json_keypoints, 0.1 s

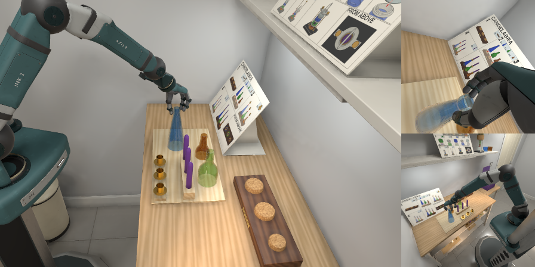R 418 490 193, 0 0 -100, 61 79 0, 38, tips 15 21 124, 21 73 125, 4 75 125. Base. Camera 634 -458 793, -10 80 -59, 98 17 7
{"arm": {"points": [417.7, 490.5, 313.1, 400.0, 467.2, 193.2, 435.1, 513.0, 192.9], "thumb": [15.2, 21.2, 124.2], "index": [21.0, 73.4, 125.3], "middle": [4.2, 74.5, 124.8]}, "base": [0.0, 0.0, 0.000]}

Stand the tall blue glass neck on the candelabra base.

{"arm": {"points": [417.7, 490.6, 305.9, 401.5, 469.4, 185.9, 433.6, 511.3, 185.8], "thumb": [15.2, 26.2, 123.2], "index": [21.1, 69.4, 124.3], "middle": [4.2, 72.7, 124.8]}, "base": [0.1, 0.0, 0.000]}
